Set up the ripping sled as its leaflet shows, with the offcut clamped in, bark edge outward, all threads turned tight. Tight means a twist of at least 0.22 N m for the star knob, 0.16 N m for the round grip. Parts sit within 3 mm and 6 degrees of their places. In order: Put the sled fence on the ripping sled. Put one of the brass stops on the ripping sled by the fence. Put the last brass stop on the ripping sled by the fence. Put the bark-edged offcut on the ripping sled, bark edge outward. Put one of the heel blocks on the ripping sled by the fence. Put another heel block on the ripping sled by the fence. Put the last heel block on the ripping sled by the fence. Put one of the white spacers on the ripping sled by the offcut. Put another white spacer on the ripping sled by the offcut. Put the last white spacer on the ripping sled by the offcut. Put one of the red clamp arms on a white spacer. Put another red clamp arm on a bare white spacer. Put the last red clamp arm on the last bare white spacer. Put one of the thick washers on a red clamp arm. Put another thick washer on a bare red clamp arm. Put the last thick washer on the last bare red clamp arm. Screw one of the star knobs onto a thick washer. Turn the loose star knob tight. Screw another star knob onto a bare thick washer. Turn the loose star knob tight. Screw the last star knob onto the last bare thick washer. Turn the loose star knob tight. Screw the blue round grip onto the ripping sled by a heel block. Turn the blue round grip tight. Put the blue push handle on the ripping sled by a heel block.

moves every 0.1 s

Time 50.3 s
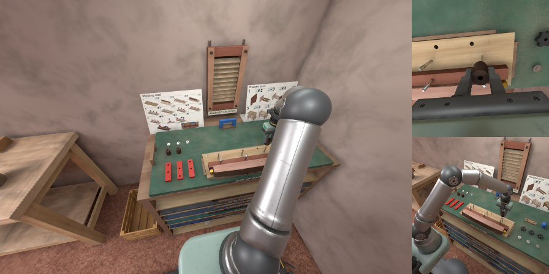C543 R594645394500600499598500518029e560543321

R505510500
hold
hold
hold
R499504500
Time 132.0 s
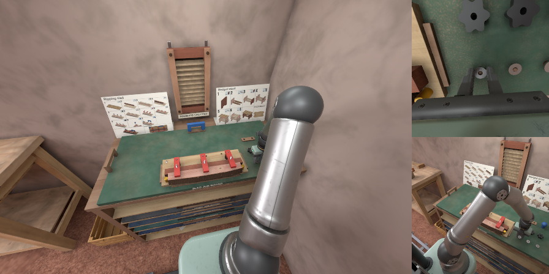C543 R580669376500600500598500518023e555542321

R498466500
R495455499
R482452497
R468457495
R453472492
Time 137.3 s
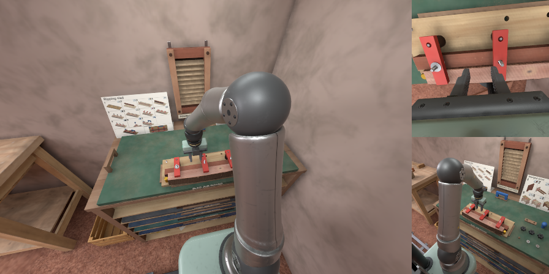C543 R492644361500600500598500519039e521528299

R559501510
R559501511
R559501510
R559501510
R559501510
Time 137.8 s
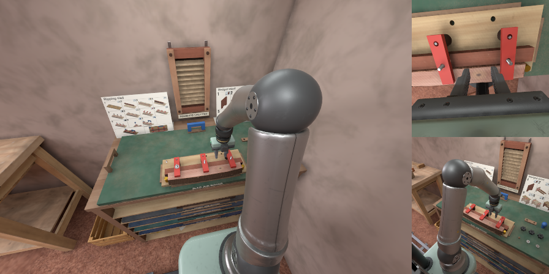C543 R525645367500600500598500519039e531527299

R559501510
R559501510
R558501511
R559501511
R559500510
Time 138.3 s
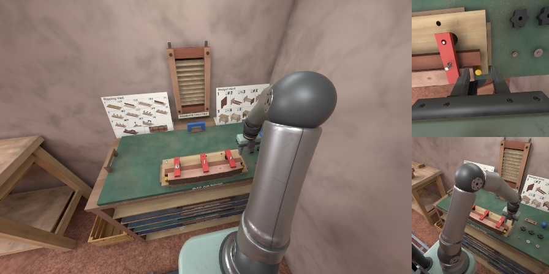C543 R558645373500600500598500519039e541529304

R559501510
R559501511
R558503511
R556508509
R545520507
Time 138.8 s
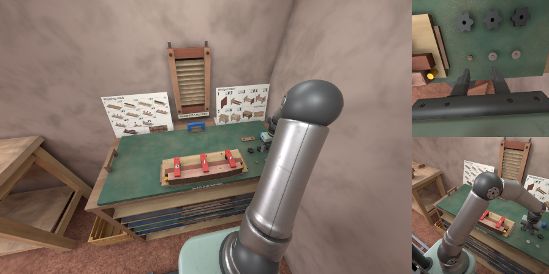C543 R590648378500600500598500518039e554536312

R531531505
R516529503
R505521502
R500511500
hold
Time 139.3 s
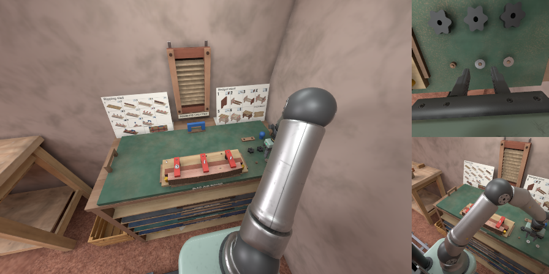C543 R596660379500600500598500519039e561543319

R500500500
hold
R500502501
R500510500
R499520500
R499525500
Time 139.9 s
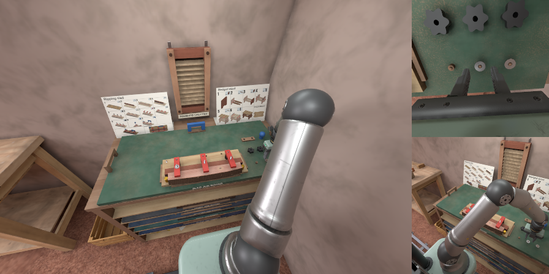C543 R596664379500600500598500519039e561544322

R500522500
R500513499
R500504500
hold
hold
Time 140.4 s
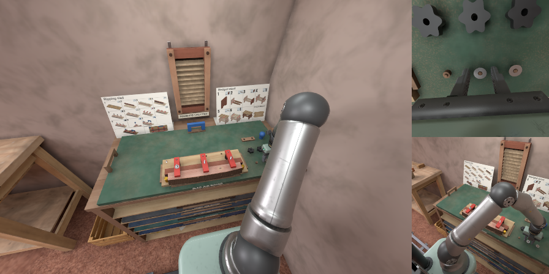C543 R596670379500600500598500519039e563547324

R500500500500501500461
hold
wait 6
R500499500
R500490500
R500479500
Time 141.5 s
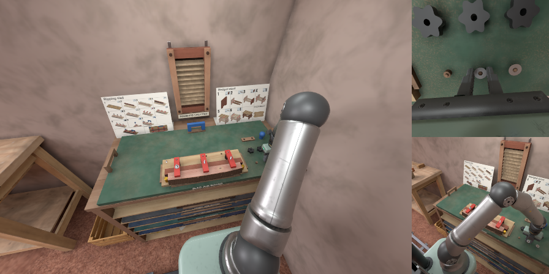C543 R595669379500600500598500518023e562547323

R498464499
R493452499
R478450496
R462458494
R448475492
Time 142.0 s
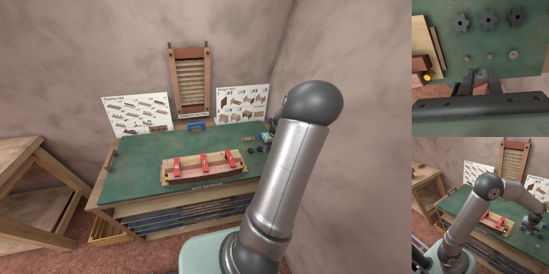C543 R586646378500600501598500518023e553535311

R441490490
R438498490
R437500490
R436500489
R437500489
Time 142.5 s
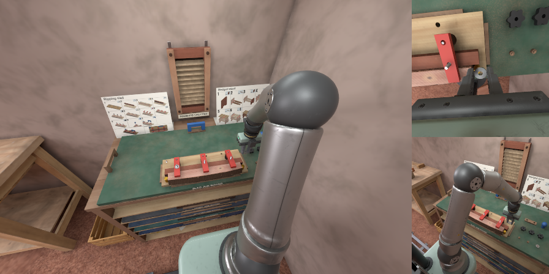C543 R552643372500600500598500518023e539528302

R438500490
R437500490
R437500490
R437500490
R441500490
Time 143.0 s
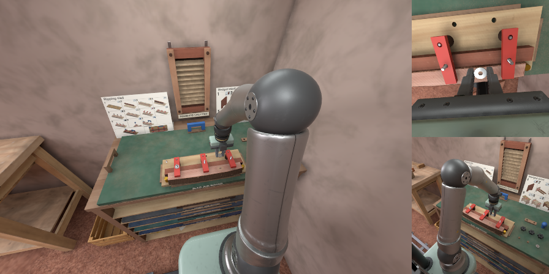C543 R517643366500600500598500518023e529526298

R447502491
R464508494
R482512498
R494509499
R498503499
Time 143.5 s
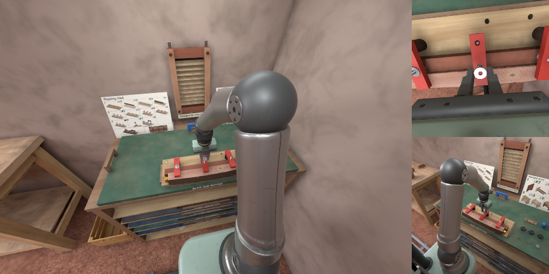C543 R500647363500600500598500518023e524528300

hold
hold
R501504501
R501508501
R501509501
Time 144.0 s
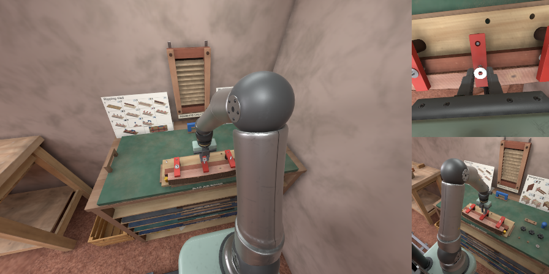C543 R500649364500600500598500518023e523528301

R500508500
R500508499
R500509500
R500508500
R500507500
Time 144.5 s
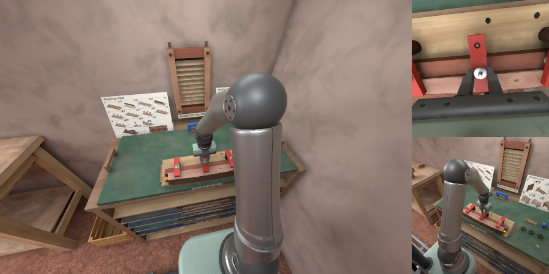C543 R500653364500600500598500518023e523530304

R500505500
hold
hold
R500501500499500500516
hold
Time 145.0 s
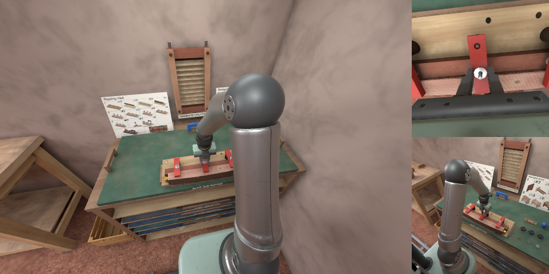C543 R500654364500600500598500518038e522530305

R500501500500500500500
hold
hold
hold
R500495500
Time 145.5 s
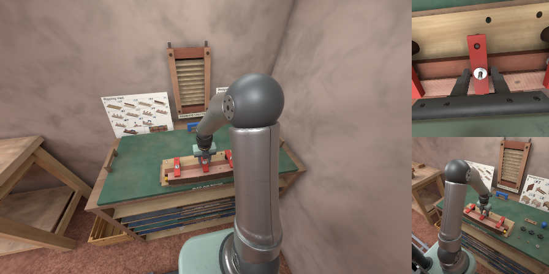C543 R500654364500600500598500518039e522530305

R501486501
R511479502
R527476504
R542481507
R554491509
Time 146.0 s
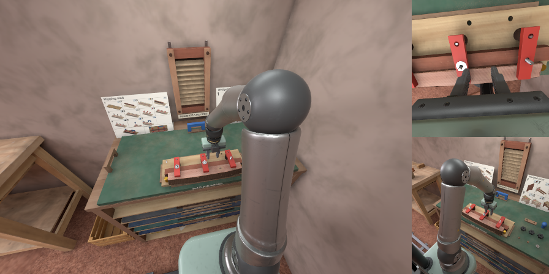C543 R514644366500600500598500518039e528527299

R560499510
R561502510
R561502511
R561501511
R561501510
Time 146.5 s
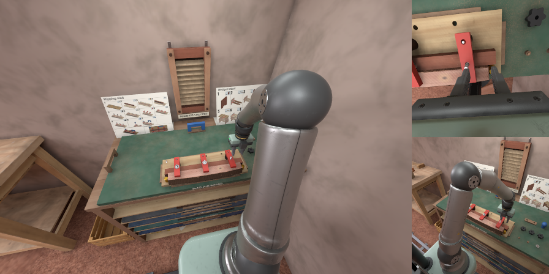C543 R548645372500600500598500518039e537528302

R561501510
R561501510
R561501510
R560501510
R561502511
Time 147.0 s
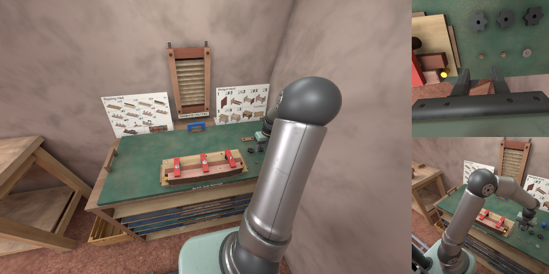C543 R582645377500600499598500518039e550533310

R561503510
R561504510
R553512509
R541526507
R526531505
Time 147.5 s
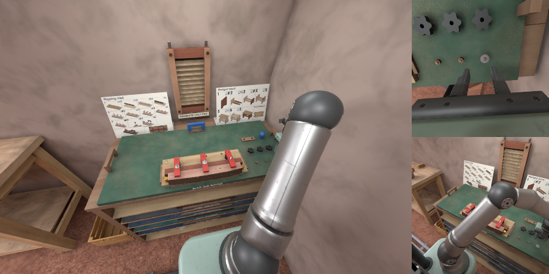C543 R610653382500600499598501518039e565544319

R511527502
R502517501
R500508500
hold
hold
hold
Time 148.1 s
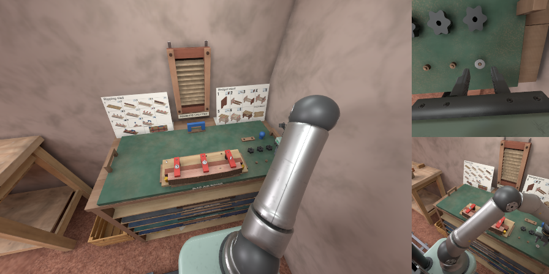C543 R612660382500600500598500518039e568548323

hold
hold
R499500500
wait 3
R500510500
R500521500
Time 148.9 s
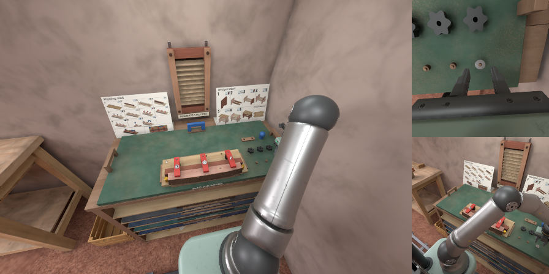C543 R612661382500600500598500518039e569549323

R500526500
R500523499
R500513499
R500504500
hold
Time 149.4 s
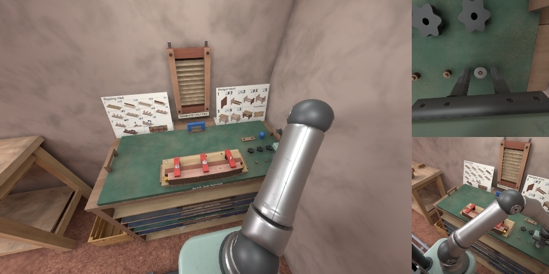C543 R611670382500600500598500518039e571553326

hold
R500500500500500500461
hold
hold
hold
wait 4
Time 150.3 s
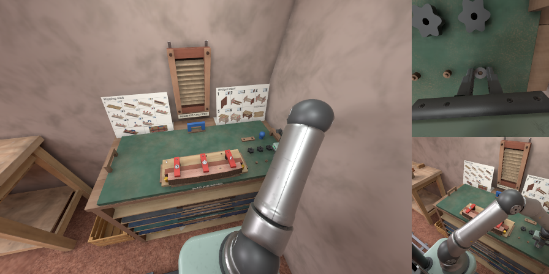C543 R611670382500600500598500518023e571553326

R500495500
R500486500
R499473500
R498460500
R490453499
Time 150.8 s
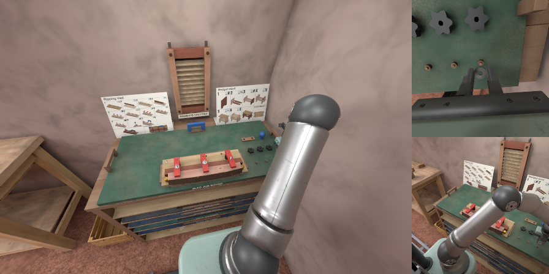C543 R611656382500600500598500518023e568548322

R476453496
R461464493
R449480491
R443492491
R440498491
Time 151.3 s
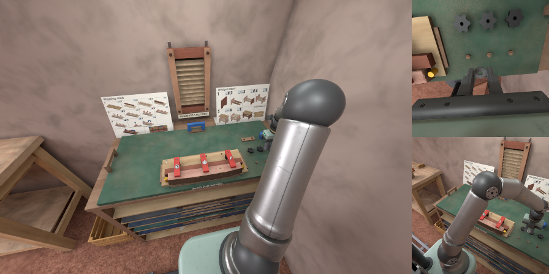C543 R585643378500600500598500518023e554535311

R441500491
R441500491
R441500491
R441500490
R443500491
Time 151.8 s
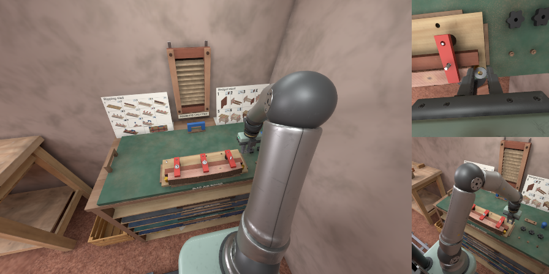C543 R553643373500600500598500518023e541529303

R447501492
R459505494
R476511496
R490511498
hold
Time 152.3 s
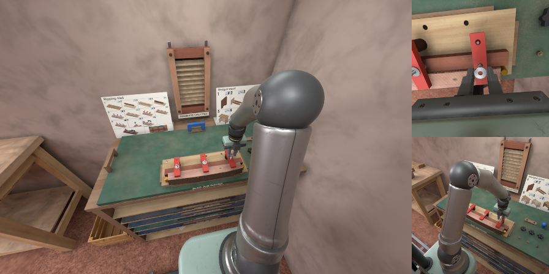C543 R537647370500600500598500518023e535528302

R500501500
R500500500
hold
R500502500
R501506500
R501509500
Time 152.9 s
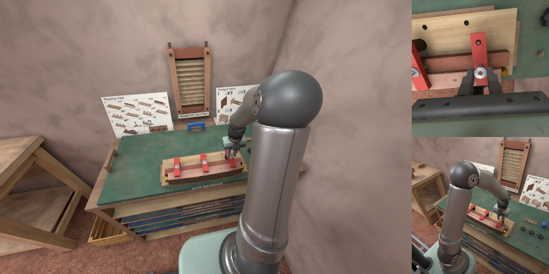C543 R537648370500600500598500518023e535529303

R500508500501500500500
R500508500
R500508500
R500508501
R500508500
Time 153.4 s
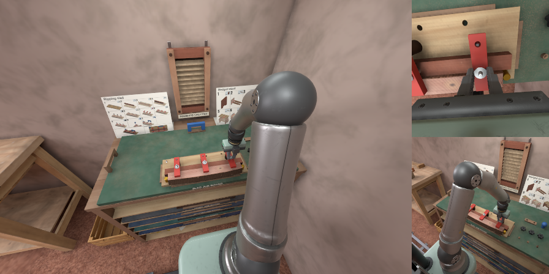C543 R537653370500600500598500518023e535530306

R500507500
hold
hold
R500501500500500500532
hold
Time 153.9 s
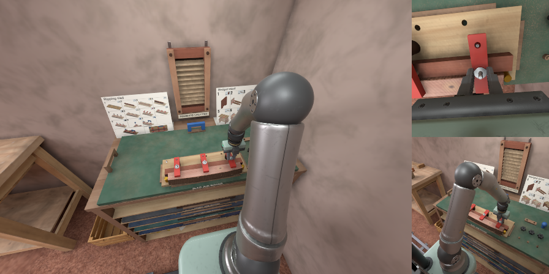C543 R537654370500600500598500518035e535530307

hold
hold
hold
hold
R501495500
R502485501
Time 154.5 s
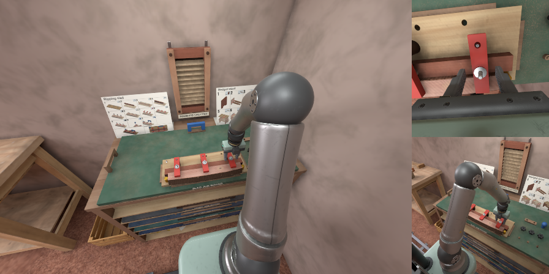C543 R537654370500600500598500518055e535530307

R507479505500495500500
R516478512500487500500
R526483519500479500500
R534493525500472500500
R539500529500468500500
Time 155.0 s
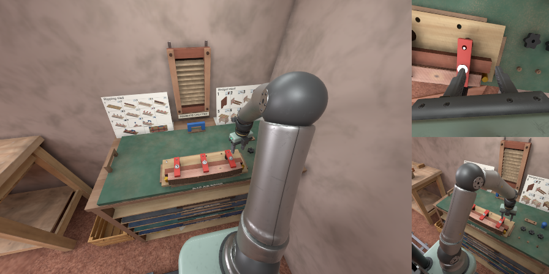C543 R548644378500600501589500546055e540530307

R541502530500467500500
R541503529500467500500
R540504529500467499500
R535510526500470499500e528520520
R527520521501477500500
